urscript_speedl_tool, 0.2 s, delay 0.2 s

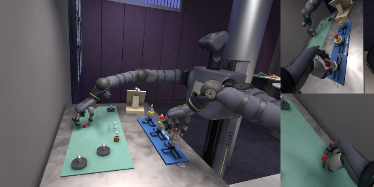R -256 397 764, 0 100 0, -82 0 -57, 29, tips 15 25 124, 24 69 126, 7 70 126, -10 40 66, -22 39 59. L 169 317 598, 0 100 0, 84 0 -54, 29, tips 15 -24 124, 24 -69 125, 7 -69 125, -10 -43 56, -22 -42 51. Base. Camera 1281, 2 27 96, 100 -8 0

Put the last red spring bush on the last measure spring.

speedl(in_tool([0.000, 0.000, 0.003, 0.00, 0.00, 0.00]), a=5) # right
rq_move(210) # right
set_thumb([0.002, 0.019, -0.007]) # right
set_index([-0.002, -0.012, -0.004]) # right
set_middle([0.000, 0.000, 0.000]) # right
set_ring([0.000, 0.000, 0.000]) # right
set_little([0.000, 0.000, 0.000]) # right
speedl(in_tool([0.000, 0.000, 0.000, 0.00, 0.00, 0.00]), a=5) # left
rq_move(216) # left
set_thumb([0.000, 0.010, 0.002]) # left
set_index([0.002, -0.006, 0.003]) # left
set_middle([0.000, -0.006, 0.005]) # left
set_ring([0.000, 0.000, 0.000]) # left
set_little([0.000, 0.000, 0.000]) # left
set_base([0.000, 0.000, 0.00])
